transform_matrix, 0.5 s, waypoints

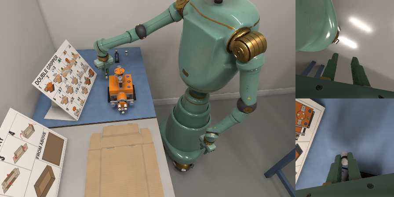R 557 -306 863, 1 0 -100, -97 -24 -1, 13. L 73 282 483, 0 0 -100, 2 100 0, 30. Base. Camera 729 688 1638, -31 -63 -71, -91 41 3
right matrix: 0.235 -0.972 0.007 0.557 -0.972 -0.235 -0.001 -0.306 0.002 -0.007 -1.000 0.863; gripper: 0.013
left matrix: -1.000 0.016 -0.002 0.073 0.016 1.000 0.001 0.282 0.002 0.001 -1.000 0.483; gripper: 0.030
base: 0.000 0.000 0.000

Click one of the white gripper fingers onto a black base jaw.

right matrix: 0.243 -0.970 0.005 0.567 -0.970 -0.243 0.007 -0.219 -0.006 -0.007 -1.000 0.984; gripper: 0.000
left matrix: -1.000 0.016 -0.002 0.074 0.016 1.000 0.001 0.282 0.002 0.001 -1.000 0.483
